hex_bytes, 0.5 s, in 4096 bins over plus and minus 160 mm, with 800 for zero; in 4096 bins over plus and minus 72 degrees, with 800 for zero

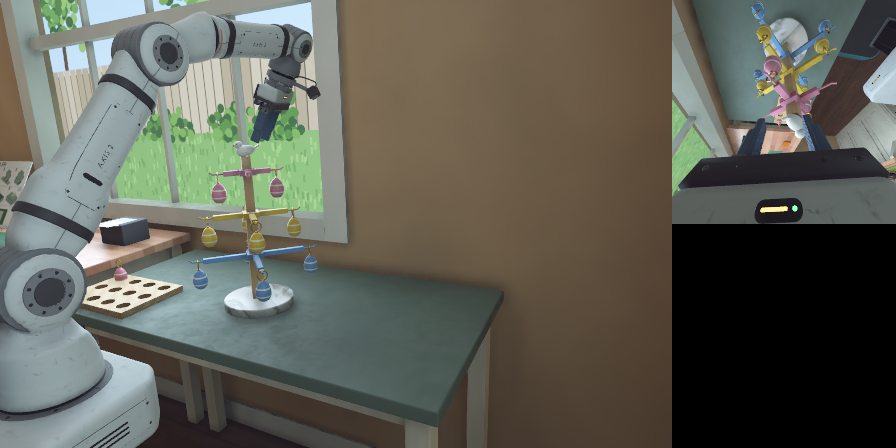R -183 59 1155, -42 90 11, -25 0 -97, 52. Camera 487, -1 24 97, 100 5 0

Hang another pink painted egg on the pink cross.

37588CAB98FE872A68868
